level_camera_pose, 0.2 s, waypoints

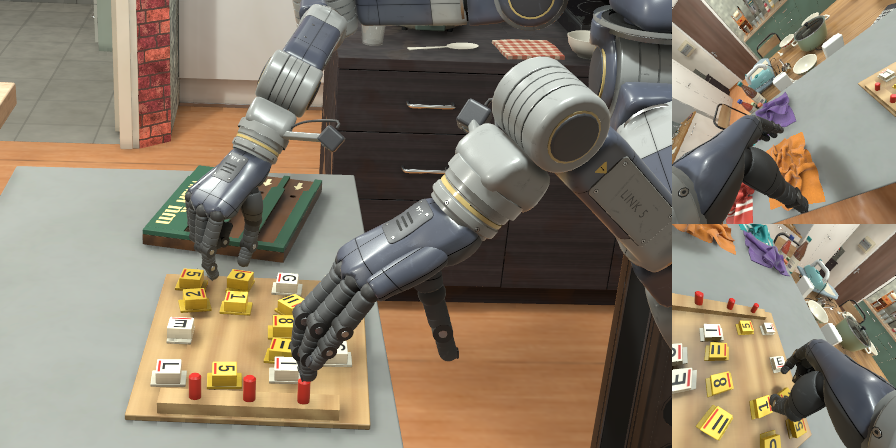R -102 628 1249, 0 100 0, -67 0 -74, 21, tips 16 22 124, 15 72 126, 6 43 74, -10 40 66, -22 39 59. L 58 468 786, 0 100 0, 99 0 14, 96, tips 15 12 123, 21 -106 124, 4 -106 125, -13 -107 122, -28 -104 102. Base. Camera 716, 2 41 91, 100 -5 0
R474657562500600500433500426021t500500500i500500500m500500500r500500500l500500500 L514617447500600500599500514096t500500500i500500500m500500500r500500500l500500500 B500500500

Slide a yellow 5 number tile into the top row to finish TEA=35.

R475658549499600500415499447021l501500500 L514617446500600500599500514096
